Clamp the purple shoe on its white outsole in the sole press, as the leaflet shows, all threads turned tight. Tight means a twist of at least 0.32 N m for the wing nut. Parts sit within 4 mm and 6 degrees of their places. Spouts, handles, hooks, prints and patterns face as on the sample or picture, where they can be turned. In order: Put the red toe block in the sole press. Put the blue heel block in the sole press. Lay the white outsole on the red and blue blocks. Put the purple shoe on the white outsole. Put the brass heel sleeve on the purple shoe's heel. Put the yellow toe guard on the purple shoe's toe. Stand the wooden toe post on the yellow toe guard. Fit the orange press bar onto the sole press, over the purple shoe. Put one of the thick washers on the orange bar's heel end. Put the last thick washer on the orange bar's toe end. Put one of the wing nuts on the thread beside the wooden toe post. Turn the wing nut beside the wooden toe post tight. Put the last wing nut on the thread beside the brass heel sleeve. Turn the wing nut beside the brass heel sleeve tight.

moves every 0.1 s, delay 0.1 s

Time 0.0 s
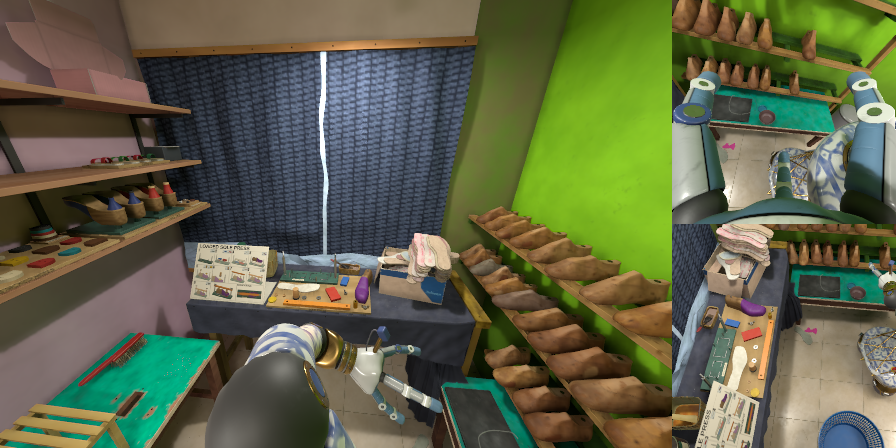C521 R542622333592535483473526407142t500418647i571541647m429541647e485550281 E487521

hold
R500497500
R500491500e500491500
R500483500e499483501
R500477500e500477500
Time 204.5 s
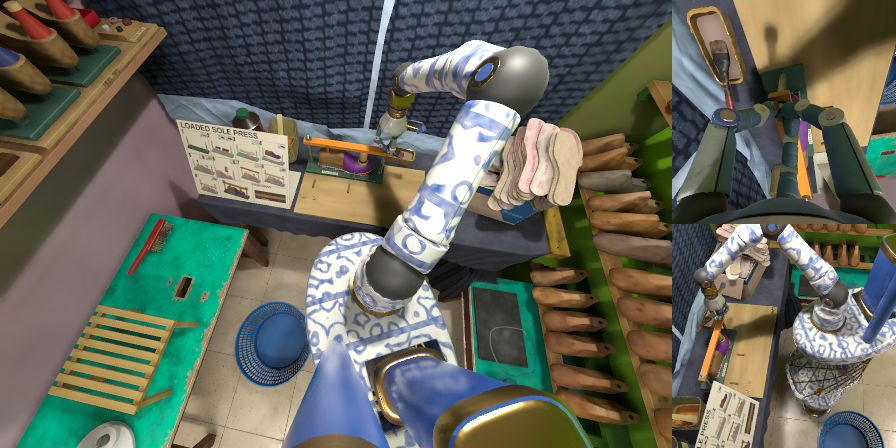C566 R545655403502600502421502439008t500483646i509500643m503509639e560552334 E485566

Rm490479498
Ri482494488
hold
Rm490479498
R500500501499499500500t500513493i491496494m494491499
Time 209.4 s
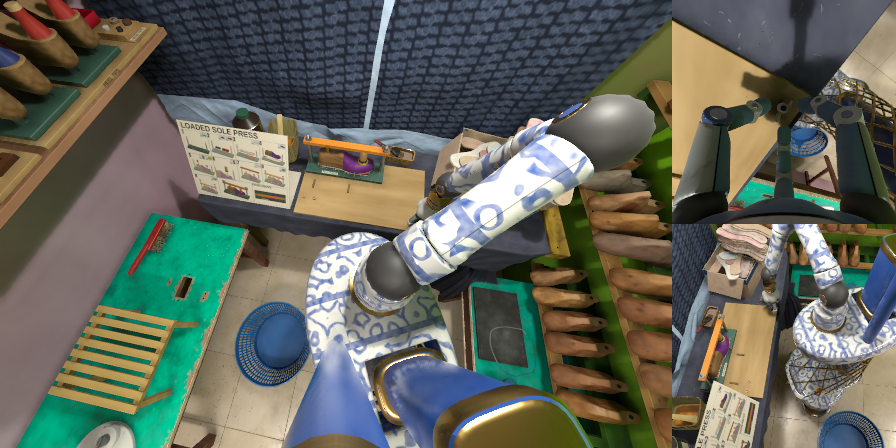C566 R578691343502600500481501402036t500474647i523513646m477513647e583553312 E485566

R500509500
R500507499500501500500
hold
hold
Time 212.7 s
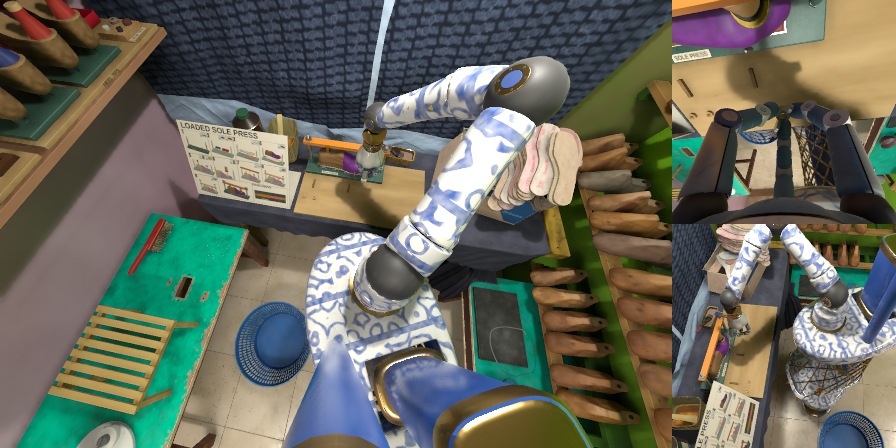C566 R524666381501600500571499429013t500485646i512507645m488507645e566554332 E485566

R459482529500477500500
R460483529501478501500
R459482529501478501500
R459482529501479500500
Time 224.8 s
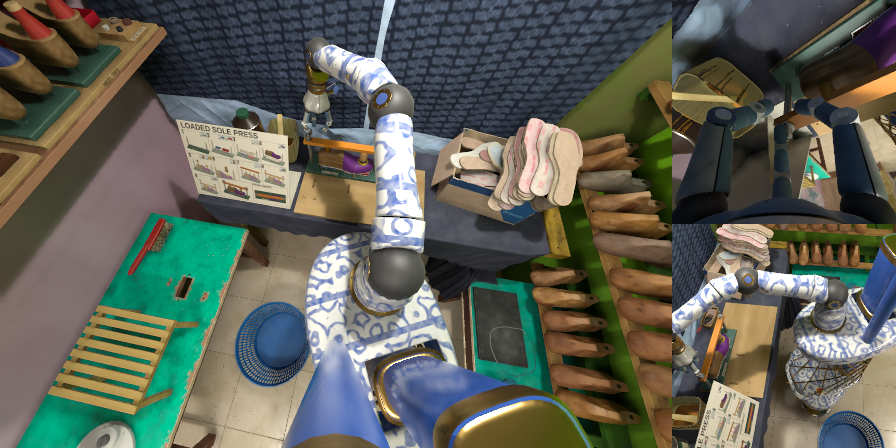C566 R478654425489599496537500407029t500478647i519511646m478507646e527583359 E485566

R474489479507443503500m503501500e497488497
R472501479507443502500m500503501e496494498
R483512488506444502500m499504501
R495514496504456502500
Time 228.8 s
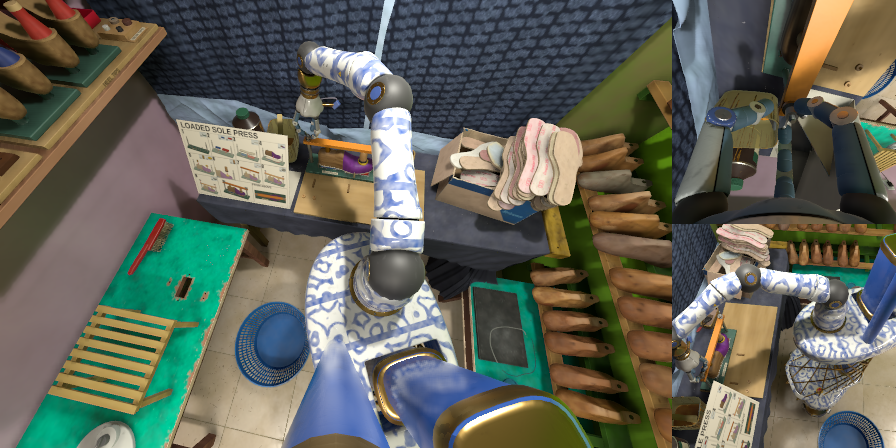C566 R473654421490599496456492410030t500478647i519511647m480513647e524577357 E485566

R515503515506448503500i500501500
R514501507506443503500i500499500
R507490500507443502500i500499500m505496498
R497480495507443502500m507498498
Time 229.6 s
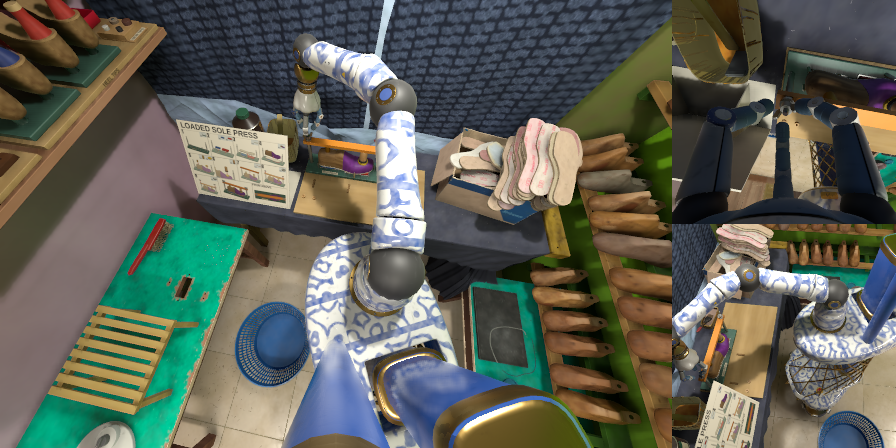C566 R470650419490599497590507457027t500478647i520511647m483508646e528580359 E485566

R499512500501490501500m498502501
R501505503496531499500
R501500505494553497500m499501500
R503500505494556497500
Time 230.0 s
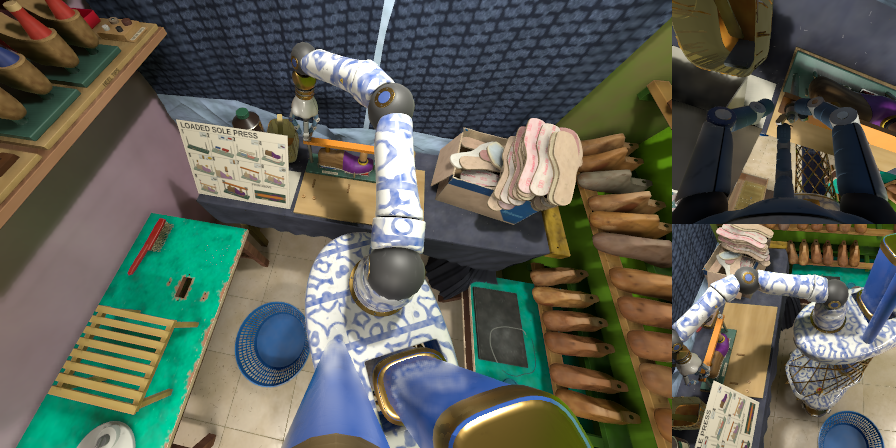C566 R469654419490599496589507454028t500478647i520511647m481511647e527582359 E485566

R505500504494557497500
R505500502494557497500
R505501501493556497500
R505501500493556497500
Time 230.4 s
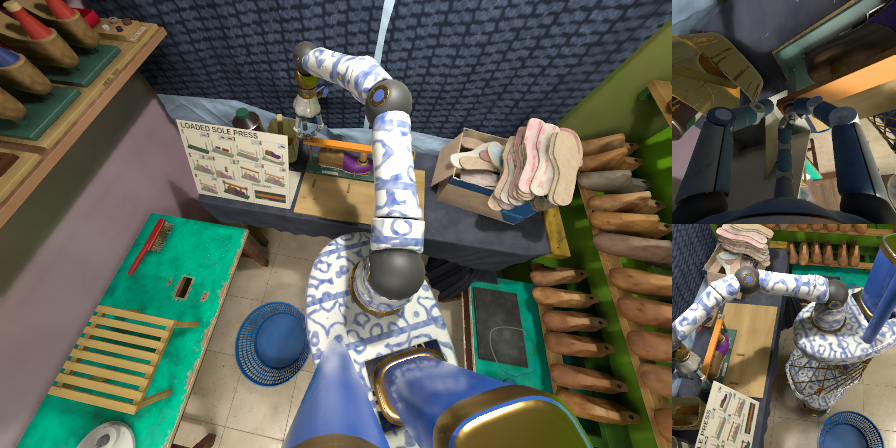C566 R471654420490599496526499403029t500478647i520510647m480513647e525580358 E485566

R505500500494557497500i499503500m501498500
R506500500495549497500
R509501508499511500500m501497499
R512502517503469502500
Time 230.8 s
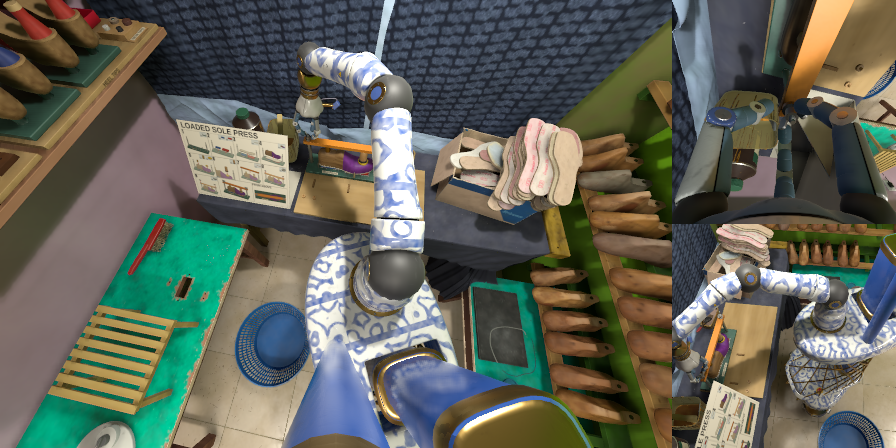C566 R473654421490599496456492411030t500478647i519511647m480513647e525577357 E485566

R515503516506447502500i501500500m502496499
R514501508507443502500i501499500m503495498
R507489499507444503500m505496498
R497479494506443503500m507498498
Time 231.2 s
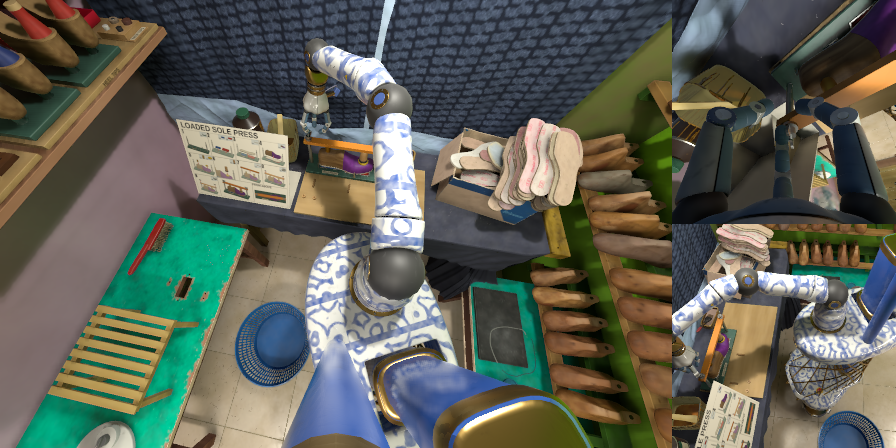C566 R478655425490599496528499404031t500478647i520512647m476509647e527583359 E485566

R481483484506443503500m506500499
R470494477507443503500m502503500
R477507482507443503500m499503501
R489515492505450503500m498503501
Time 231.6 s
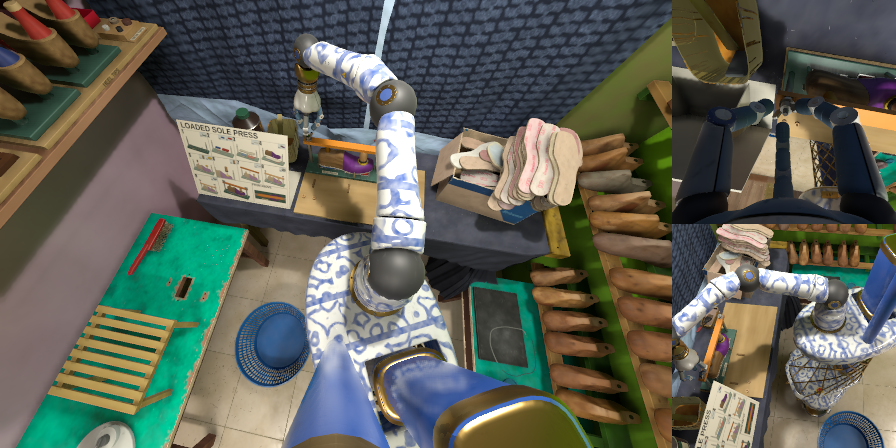C566 R470650419490599496590507456027t500478647i520511647m483509646e528580359 E485566

R498513501501490501500
R501506504496531499500
R502500504494552497500
R503500504494557497500
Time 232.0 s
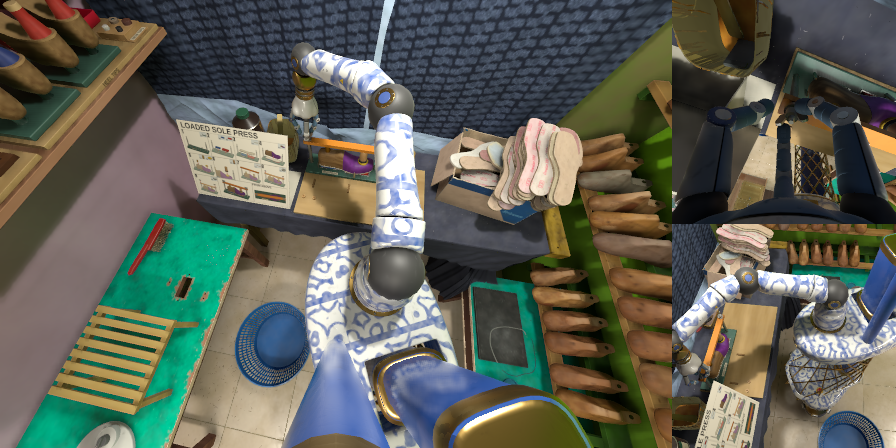C566 R469654419490599496589507455029t500478647i520511647m481511646e527583359 E485566

R504500504494557497500
R505500503494557497500i499501500
R505500502493557497500
R505500500493556497500
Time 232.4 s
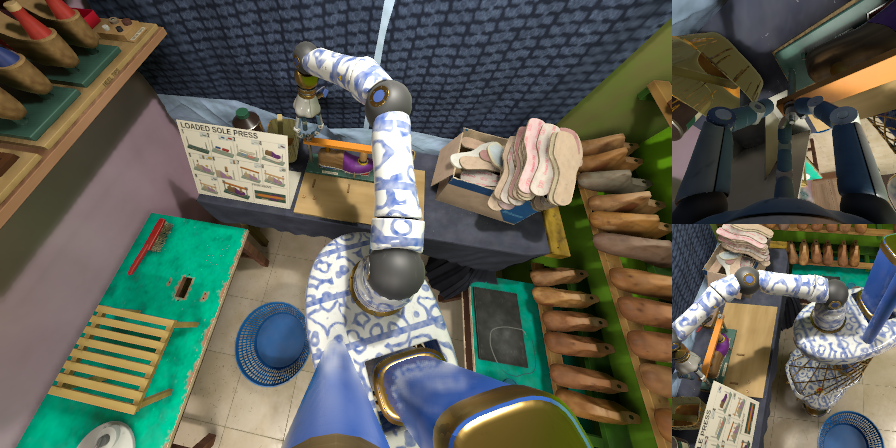C566 R471654420490599496526499403030t500478647i520510647m480513647e525580359 E485566

R505500499494557497500m501498500
R506500500495549497500i499502500
R509501508499510500500m501497500
R512502517504469502500m501497499
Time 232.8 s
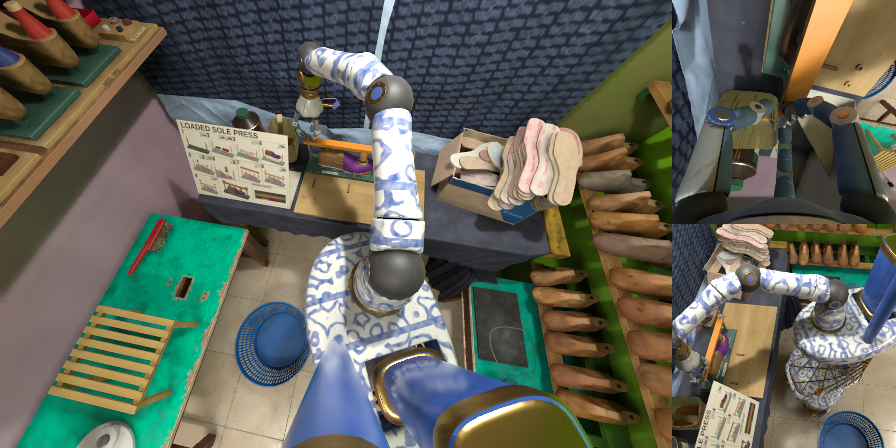C566 R473654421490599496456492410030t500478647i520511647m480513647e525577358 E485566

R515504515506448502500m501495499
R515501508506443502500i500499500m503495498
R507489500507443503500m505496498
R496479494507443503500
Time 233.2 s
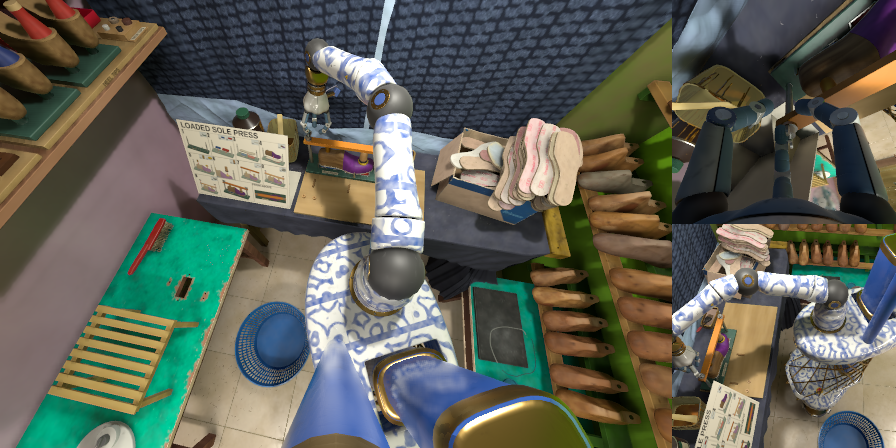C566 R478655425490599496528499404031t500478647i519512647m476508647e527583359 E485566

R481482484507443503500m505500498
R470494477506443503500m502503500
R476508482506443503500m500503501
R489516492506447503500m499503501
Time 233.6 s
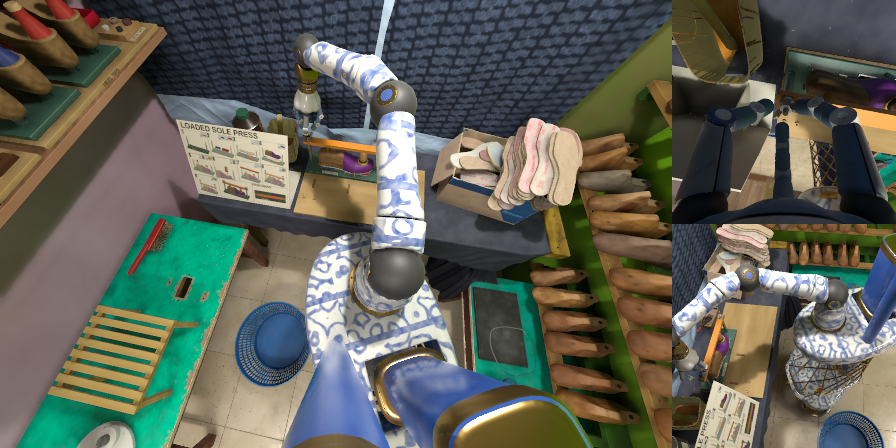C566 R470650419490599496590507456027t500478647i519511647m482508646e528580359 E485566

R498512498504466502500
Rm499501500
R500500500500498500500
hold
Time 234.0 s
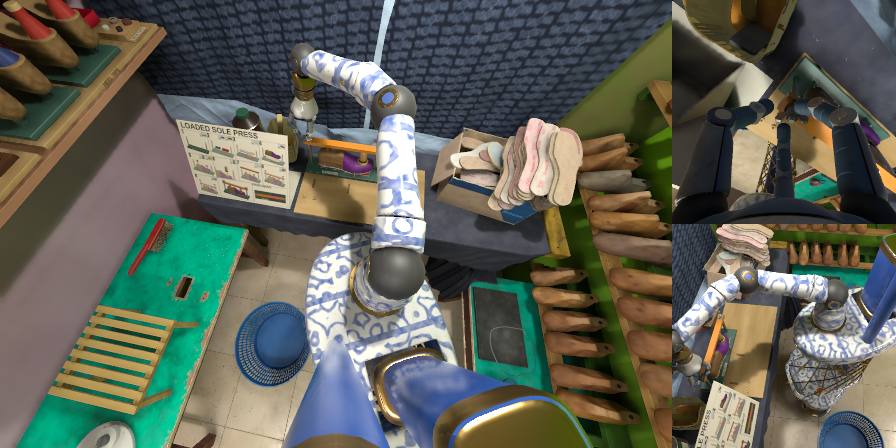C566 R469654418490599496599510495028t500478647i519511647m481511646e529583360 E485566

hold
R500501502498524499500
R501501504495548498500
R502500505493558497500
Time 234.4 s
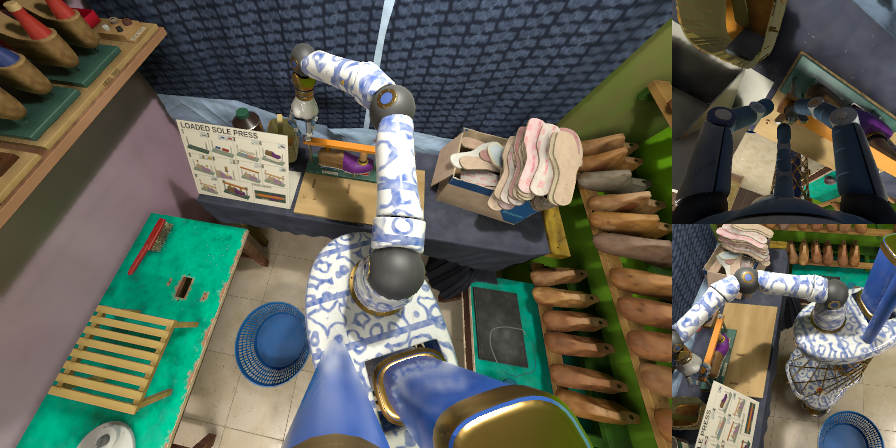C566 R469654418490599496596509473028t500478647i519511647m481511646e528583360 E485566

R503500504493558497500
R504500503494558497500
R505500503494559497500i500501500
R506500502493559497500i500502500
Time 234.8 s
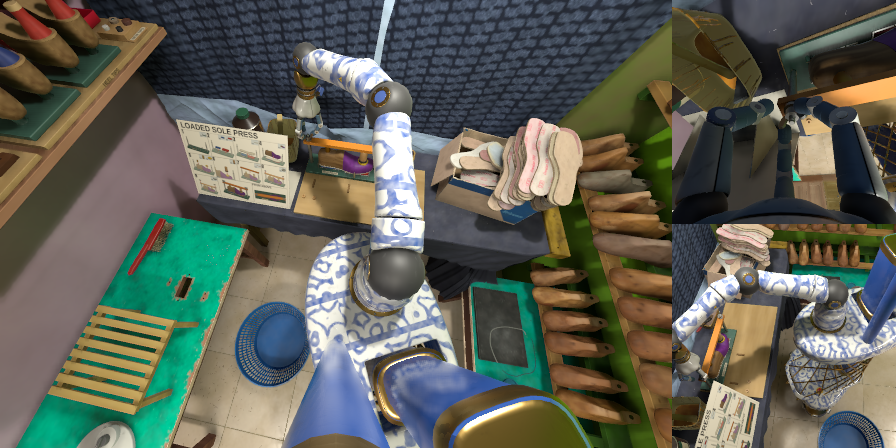C566 R470655420490599496542501409029t500478647i520510647m480513647e526581359 E485566

R506501500493558497500
R506501499493559497500i499503500m501497500
R505500498494558497500
R504500497493559497500i499503500m501497500
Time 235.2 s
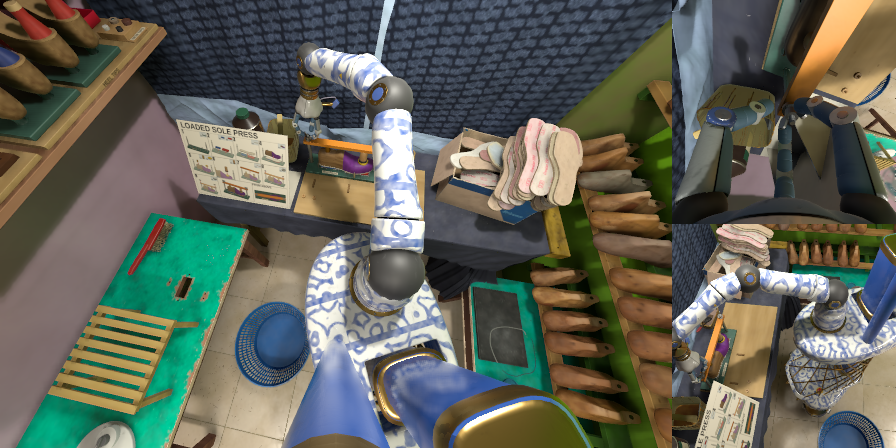C566 R473655420490599496458492409029t500478647i520510647m480513647e525578358 E485566

R504498496494550497500e502493497
R501489497499512498500m501497499
R499480498504471500500
R498484498506450500500
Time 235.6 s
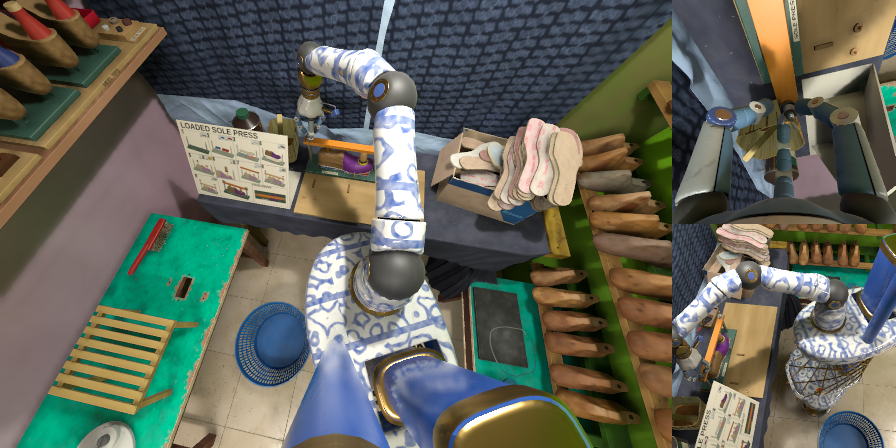C566 R473652419491600497426491434029t500478647i519512647m480510647e526575356 E485566

R499494499506445500500i500499500m500501500
R498500499505446499500
R498500499505446499500
R498500498504445499500
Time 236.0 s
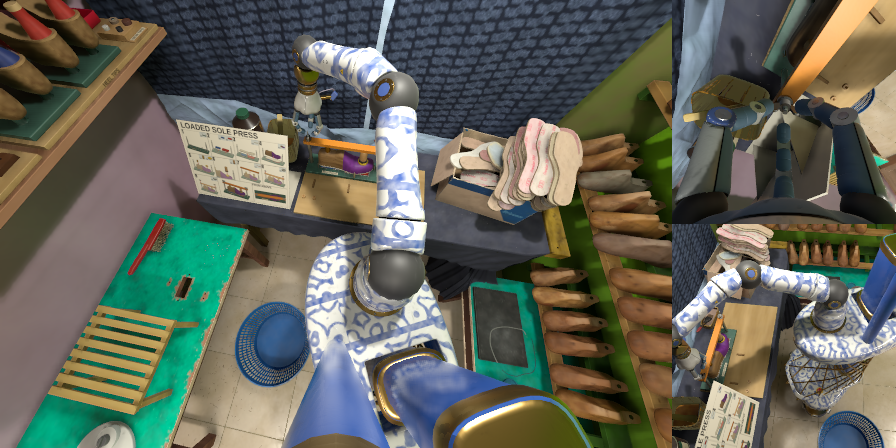C566 R473649418494600498495498400028t500478647i519512647m481510646e527575357 E485566

R498500499504445500500
R498500499504445500500
R499500499504445499500
R499500499503446498500e498502501
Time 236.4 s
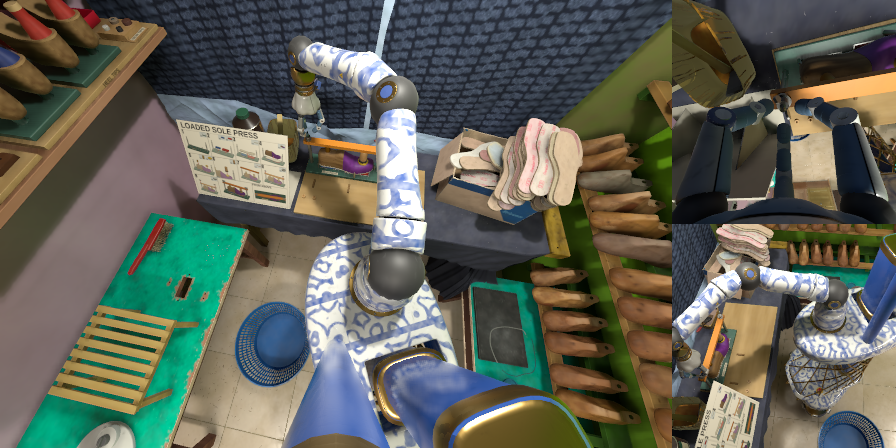C566 R472650418497600499569502428028t500478647i519512647m481511646e528578358 E485566

R498500499502447498500
R498502499502446499500
R499506499502449499500
R500512500501467499500
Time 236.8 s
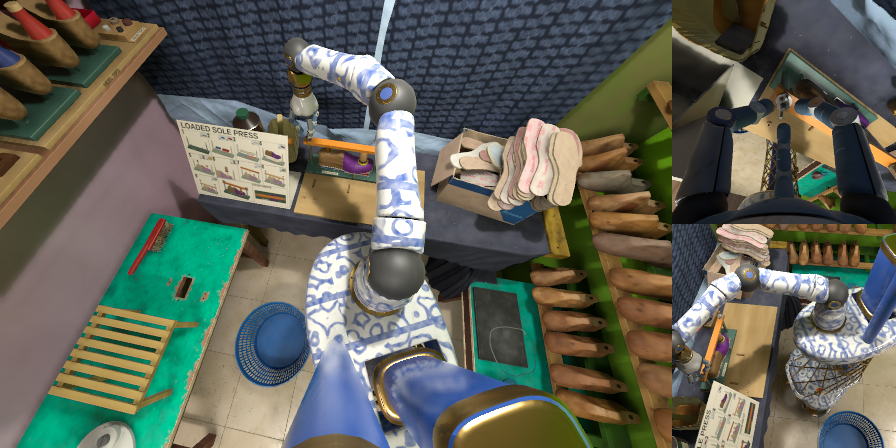C566 R472650418500600501600500498028t500478647i519512647m481511646e527579358 E485566

R500515500
R500513500500498500500
R500507500
hold
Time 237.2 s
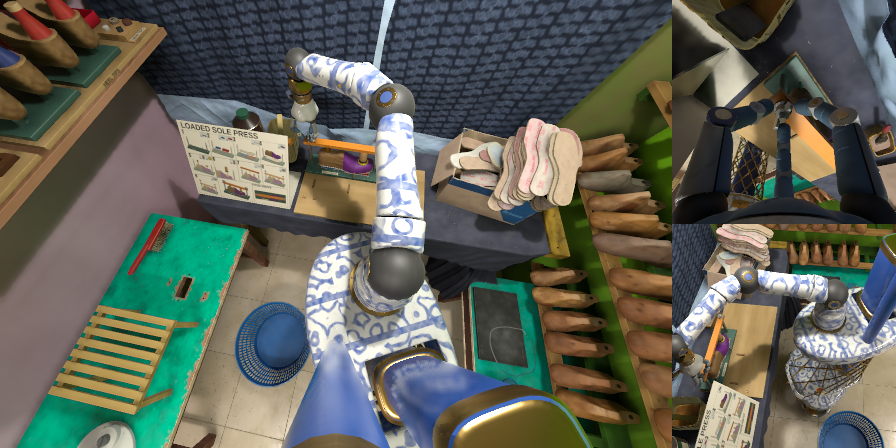C566 R472656418501600501598499517028t500478647i519512647m481511646e528583359 E485566

hold
hold
R501500500500501500500t500503500i498498500m502499500
Rt500506500i493495500m507496500
Ri494496500m508495500
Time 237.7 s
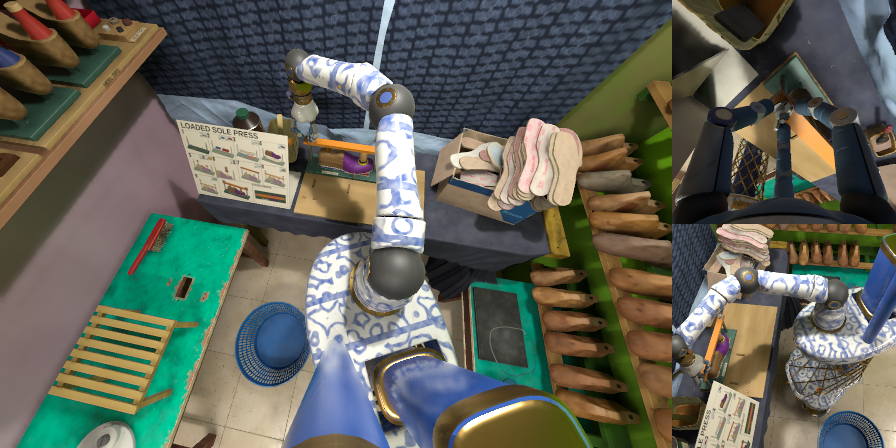C566 R472656418501600501599499516026t500479647i518511647m482510646e528583359 E485566

R500499499500501500500t500506500m504498500
Rt500501500i498499500m502499500
R500500500500501500500t500508496i490494495m509495495
R501500500500507500500t500516491i481489487m519489487
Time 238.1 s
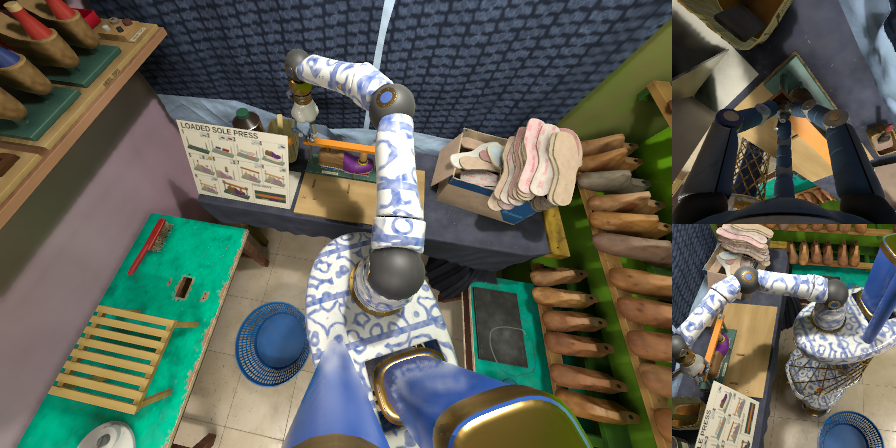C566 R472656418501600501599499515016t500483647i513508647m487508647e528583359 E485566

R501500500500515500500t500522487i476486482m525485481
R501499500500529500500m523486483
R500498499500540500500i478488484
R500498499500546500500t500517490i480491487m518485486
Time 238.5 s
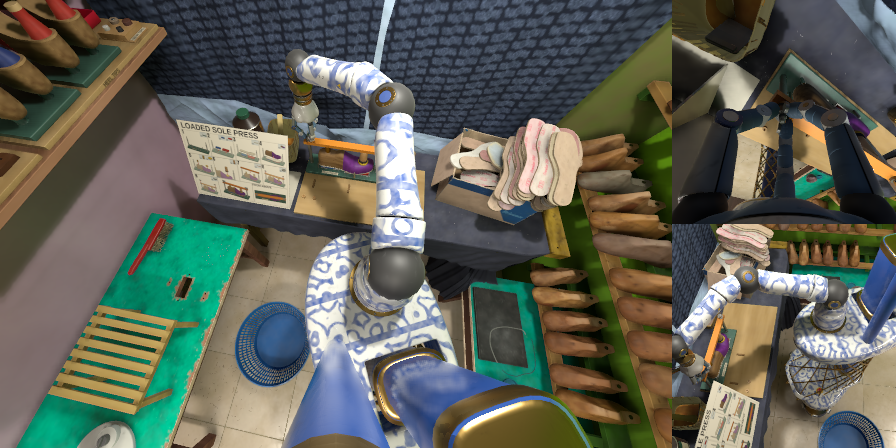C566 R472656418501600501599499485010t500486646i511505645m491509645e528582359 E485566

R500498499500547500500t500513493i484494491m512486490
R500498499500547500500i484495491m511485491
R500498499500548500500
R500498499500547499500t500514493m510484491
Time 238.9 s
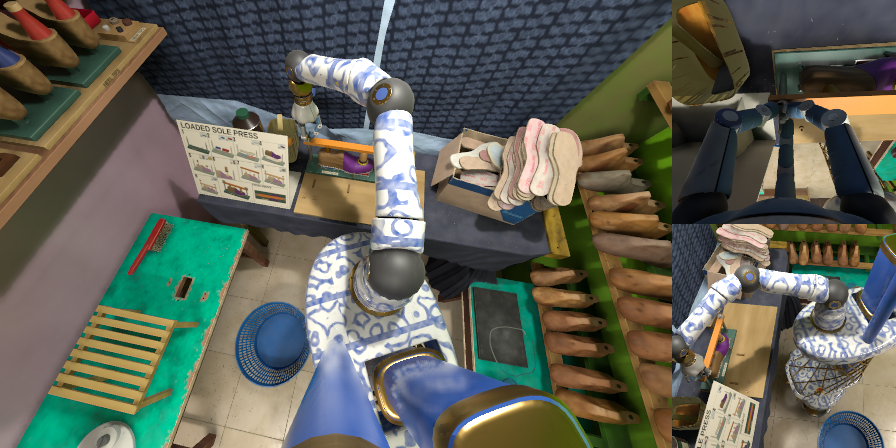C566 R472656417501600501567501426010t500485646i511505645m491509645e526579358 E485566

R500499499500547500500
R499499499500547500500
R499498500499548500500t500517491i482493489m512481488
R499498500499547500500t500519490i480492488m513479486
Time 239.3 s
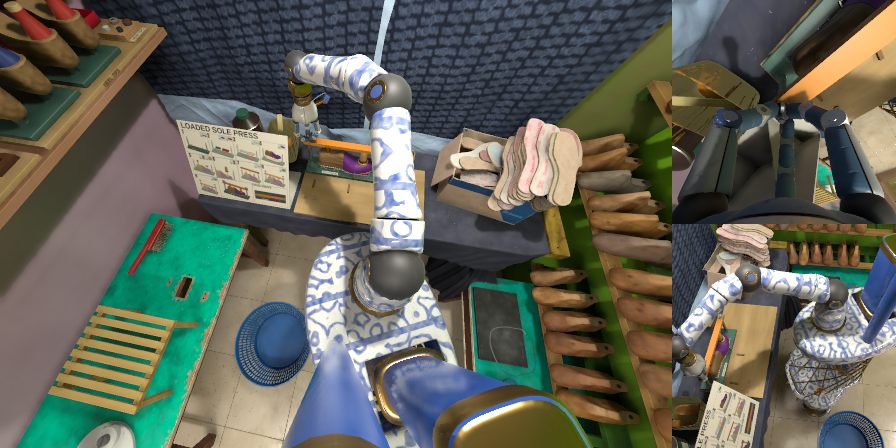C566 R471656417501600501505501400010t500485646i510505645m492510645e524576357 E485566

R499498500500547500500t500521488i478491485m514477484
R499498500500543500500i478492486m513476485
R499498501500536500500
R500498501500524500500i478494486m509474486
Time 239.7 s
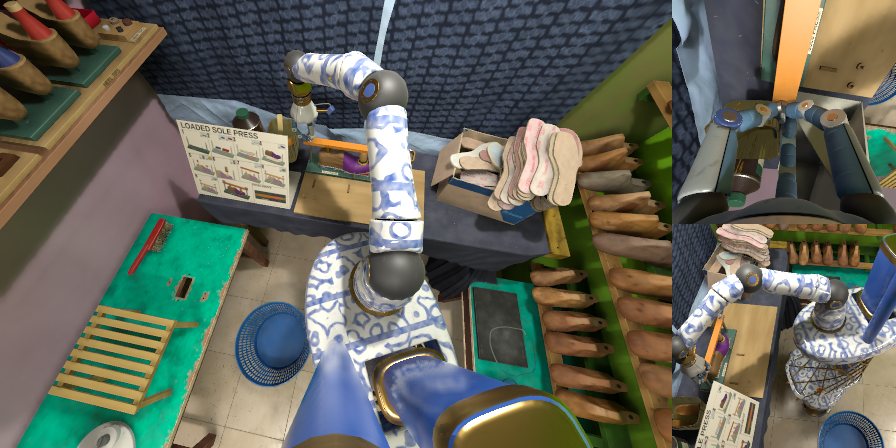C566 R471656417501600501444502417010t500484646i511503644m497511643e521574356 E485566

R500498501500513500500t501521488i478495487m506472487
R499499500499508500500t501522488i480497489m502473490
R499499500499507500500
R500499500499507500500t501522487i480498489m500473491
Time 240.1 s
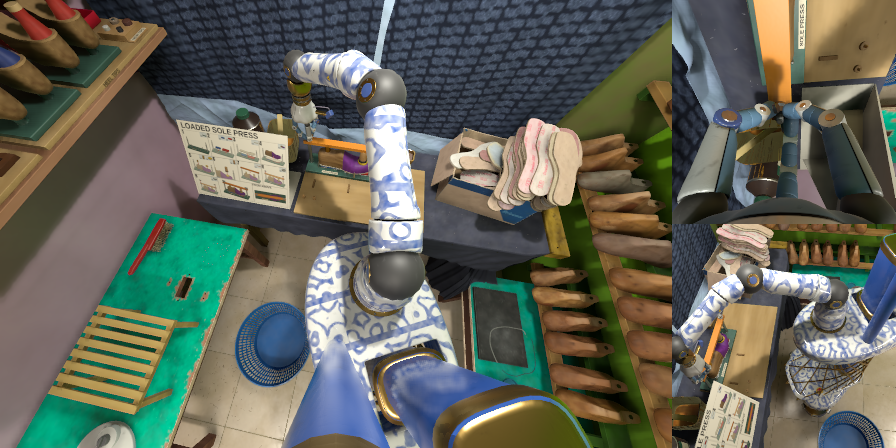C566 R471656417501600501429502429008t500484646i509502644m500510641e520573355 E485566

R500499500500507500500t501523487
R500499500500507500500t501523486i480498488
R500499500499506500500t501523487
R500499500499505501500t501523486
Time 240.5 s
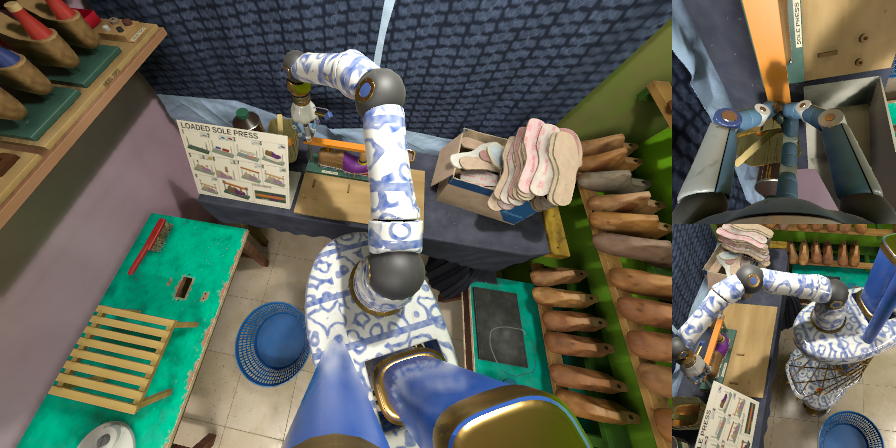C566 R471656417502600502424502435008t500483646i509502644m500510641e519573355 E485566

R500500500500500500500t501523486i479498488m500474491
Rt502523486
Rt502523486
Rt502523486
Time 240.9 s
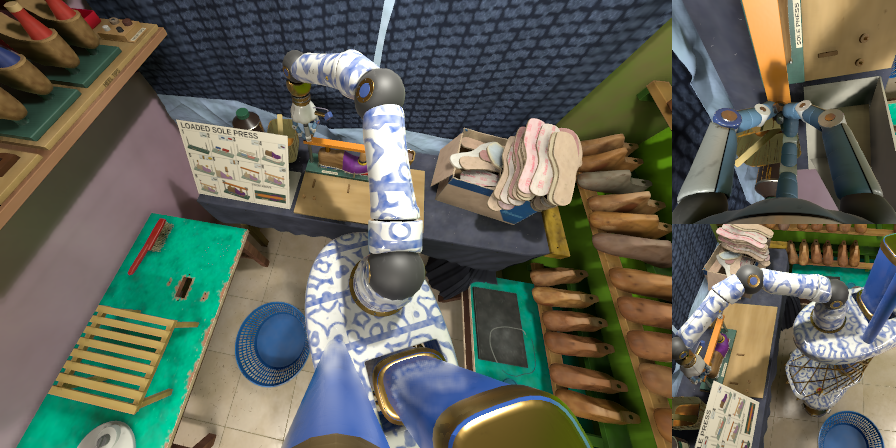C566 R471656417502600502424503435007t500484646i509502644m500509641e519573355 E485566

Rt502523486i479498487
Rt502523486
R500499501499505500500t502524486
R500499501499511501500t502524486
R500499501499515501500t502524485i478498487
R500499501499516501500t502524486m499474492
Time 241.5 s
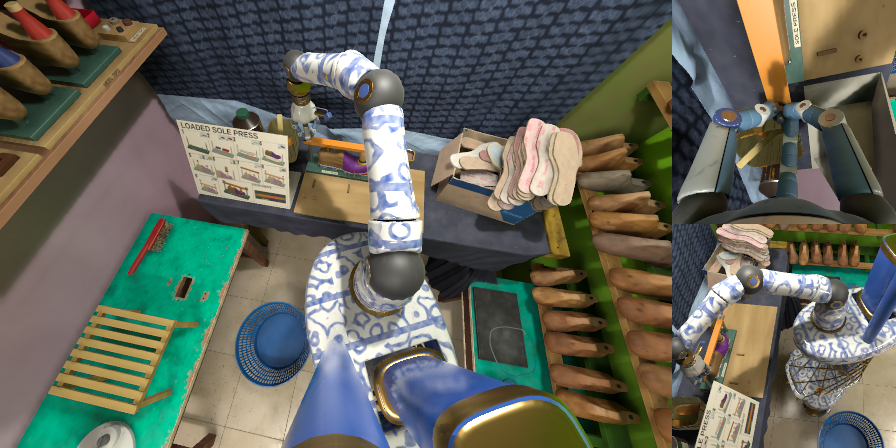C566 R471656417501600501420502439008t500484646i509502644m500510641e519573355 E485566

R500499501499516500500t502524486
R500499501500516500500t502524486
R500499501500513500500t502524486
Rt502524486
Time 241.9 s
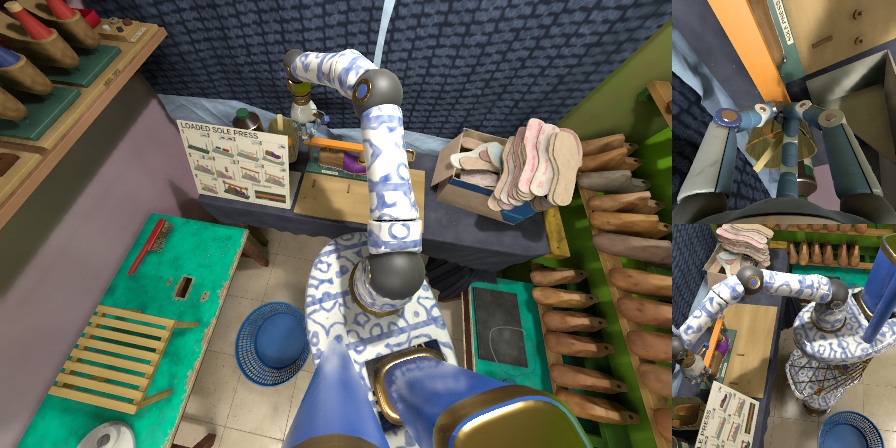C566 R471656417501600501410502457008t500484646i509502644m501510641e518572355 E485566

Rt502524485
Rt502524485i477498486
Rt502522487i480495487m500477493
R501499501499495501500t501510495i491498495m502492497
R501499501499485501500t500499500i500501500m499500500
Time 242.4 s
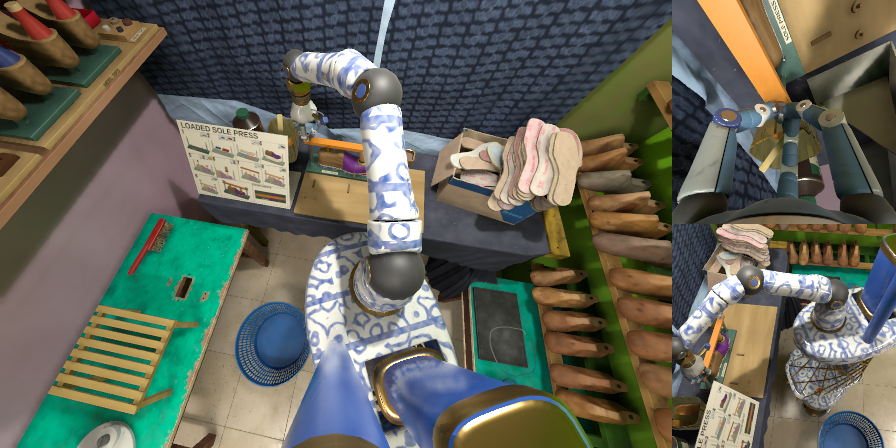C566 R471656417501600501408502460008t500484646i510502644m502510641e518572355 E485566

R501499501500479500500i501501500
R501498500500477500500t500498500i501501500m498500500
R501499500500483500500t500498500i501500499m498501500
Rt500496500i502501499m497502500
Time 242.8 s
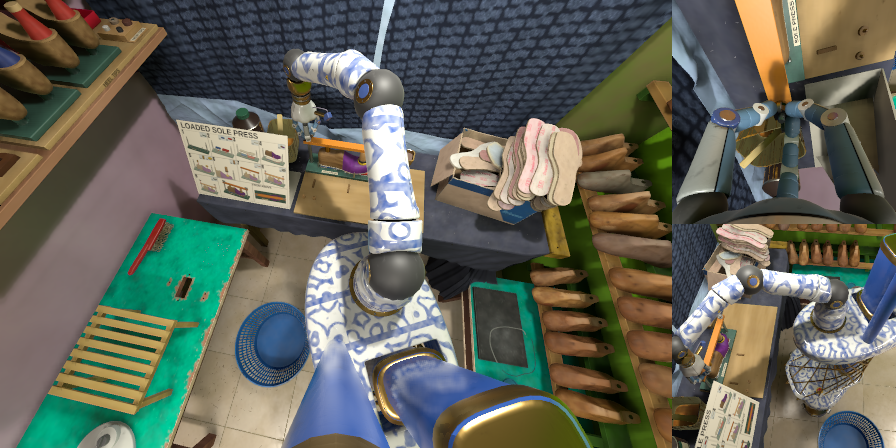C566 R471656417501600501423501437012t500482646i512503645m500511641e519573355 E485566

Rt500492500i510507501m485505503
Rt500494500i510509502m482502505
R500499500m483500504
Rt500500501i502504501m491501503
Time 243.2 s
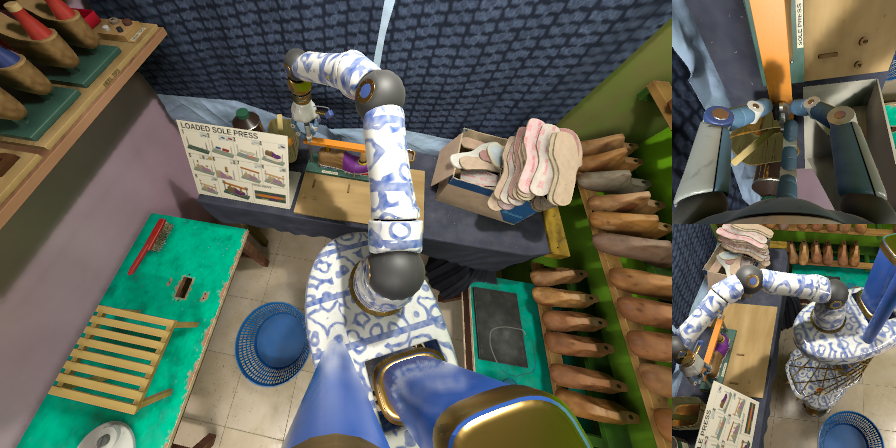C566 R471656417501600501427501432026t500475646i519508645m489514643e520573355 E485566

R500492500t500495500i505504500m487503502
R500481501t500489500i509506501m480506502
R503474498502497501500t500484499i514508500m475508500
R506474493505493502500t500483500i516509501
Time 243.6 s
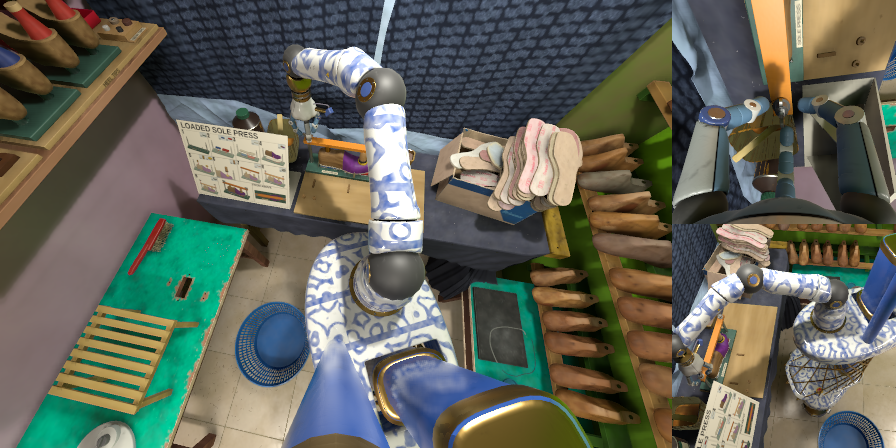C566 R471652417501600501427502432044t500470647i525514646m475517647e520572355 E485566

R512474486509490502500t500482500i517510500m486507500
R517474481511488502500t500482500i517510500m488507500
R521474476512486502500t500482500i517510499m487508500
R522476475513485501500t500482500i516510500m485509500
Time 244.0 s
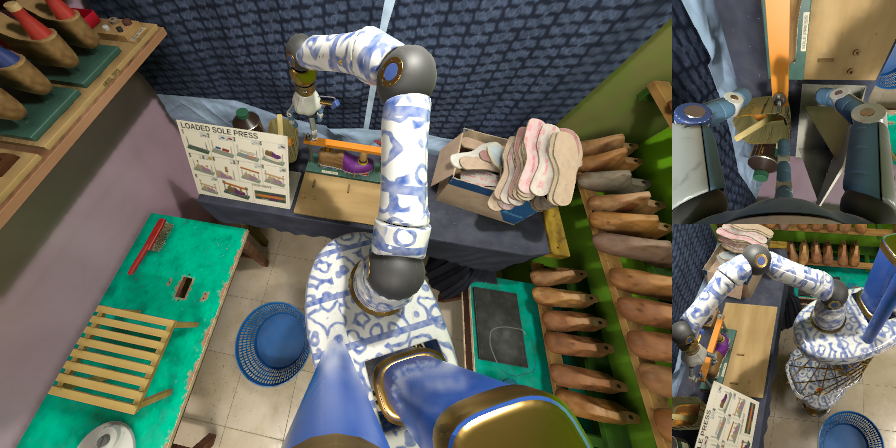C566 R476641413498599513437509423088t500448647i544525647m454526647e529557346 E485566

R522477475514484500500t500485500i516509500m485509500
R522478475514484500500t500481500i516509500m484509500
R521481476513485499500t500489501i512507500m488507500
R519485479513487498500t500493500i507504499
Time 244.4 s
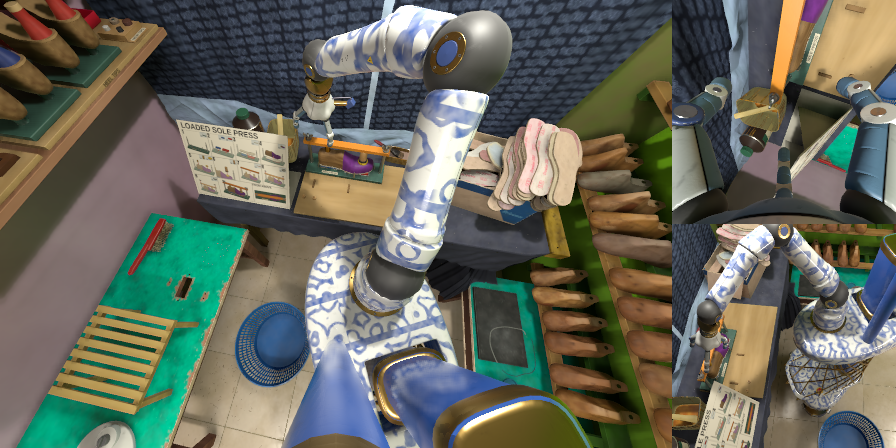C566 R485631403492594532456525414132t500426647i564537647m435537647e540540327 E485566

R514490483512489498500t500497500m498501500
R511494487511490498500t500498499
R507497492507493498500
hold
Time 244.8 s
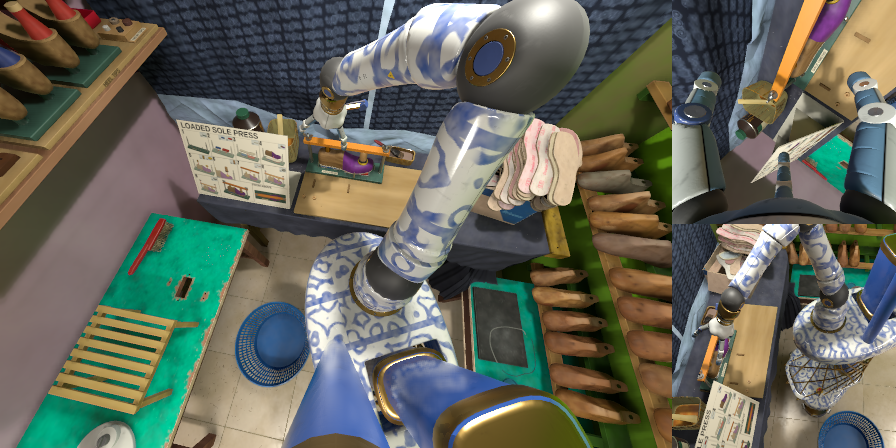C566 R491627396487587547472542414142t500418647i571541646m429541647e541530310 E485566

hold
hold
hold
hold
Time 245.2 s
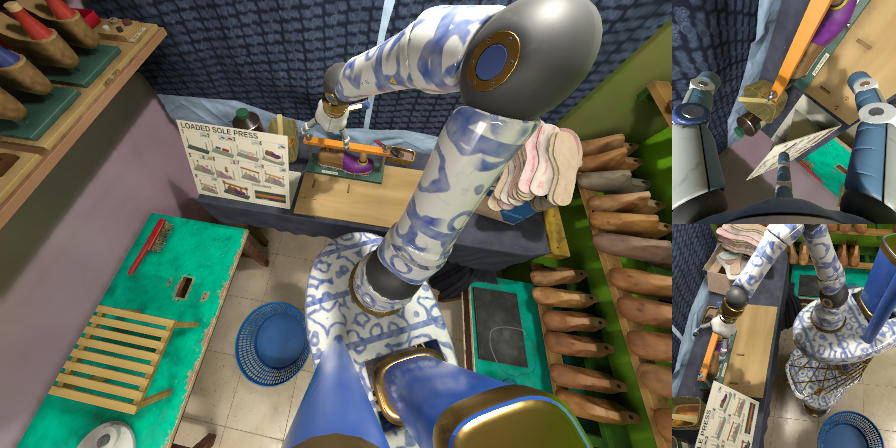C566 R492626395487586549475545414142t500418646i571541646m429541647e540530308 E485566

hold
hold
hold
hold
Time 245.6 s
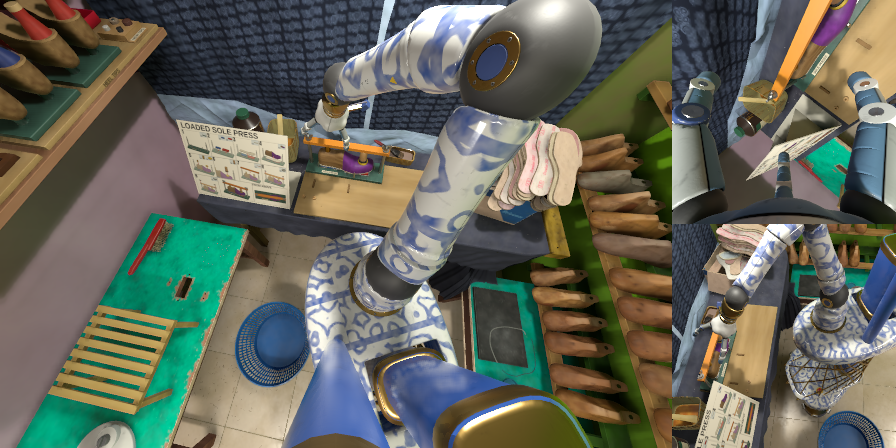C566 R492626395487587548475544414142t500418646i571541646m429541647e540530308 E485566

hold
hold
hold
hold
